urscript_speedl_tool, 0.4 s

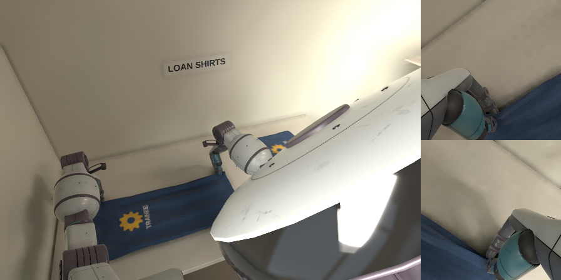R 37 927 921, 15 89 -44, -29 46 84, 0, tips 20 51 151, 25 70 153, 6 68 153. L -511 928 729, 16 88 -45, 29 -48 -83, 0, tips 21 -53 151, 33 -68 154, 6 -68 153. Base. Camera 959, 0 62 79, 100 1 0

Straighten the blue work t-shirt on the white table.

speedl(in_tool([-0.001, 0.003, -0.001, 0.00, 0.00, 0.00]), a=5) # right
rq_move(255) # right
set_thumb([-0.011, -0.080, 0.040]) # right
set_index([0.000, 0.049, 0.024]) # right
set_middle([-0.001, 0.030, 0.014]) # right
speedl(in_tool([0.001, 0.003, -0.001, 0.03, -0.02, 0.01]), a=5) # left
rq_move(255) # left
set_thumb([-0.010, 0.081, 0.036]) # left
set_index([0.000, -0.056, 0.023]) # left
set_middle([-0.001, -0.032, 0.012]) # left
set_base([0.000, 0.000, 0.000])
